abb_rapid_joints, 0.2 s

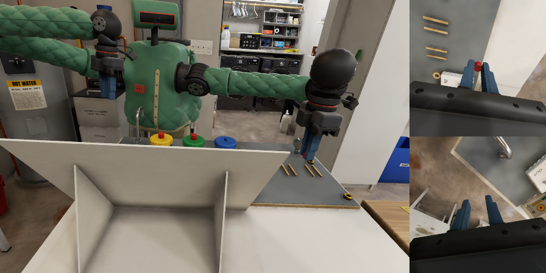R joints 112 26 -85 124 -72 94 -60, 519 50 1111, 11 -4 -99, 35 94 0, 30. L joints -33 92 49 105 96 -104 -58, 597 679 1054, 1 0 -100, 96 26 1, 15. Torso joints 558. Base. Camera 1135 522 1314, -88 -19 -43, -24 97 6
T_ROB_R: MoveAbsJ [111.8,25.8,-84.6,124.1,-71.9,94.2,-60.2], vmax, fine, tool0;
T_ROB_R: g_MoveTo 29.9;
T_ROB_L: MoveAbsJ [-32.8,92.2,49.0,105.1,95.5,-104.5,-57.5], vmax, fine, tool0;
T_ROB_L: g_MoveTo 14.7;
Set_torso [557.9];
Set_base [0.0,0.0,0.0];

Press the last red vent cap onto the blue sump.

T_ROB_R: MoveAbsJ [111.8,25.7,-84.7,124.1,-71.9,94.1,-60.2], vmax, fine, tool0;
T_ROB_L: MoveAbsJ [-37.6,95.3,54.7,107.9,99.1,-104.3,-51.9], vmax, fine, tool0;
T_ROB_L: g_MoveTo 0.0;
